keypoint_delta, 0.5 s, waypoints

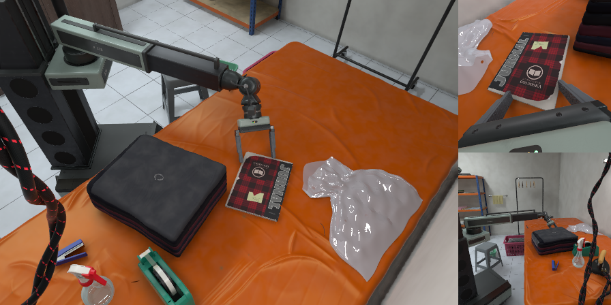R 107 957 777, 12 74 -66, -98 0 -18, 110. Camera 1778, 0 77 64, 100 0 0

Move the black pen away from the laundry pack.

R500406500500500499500500499
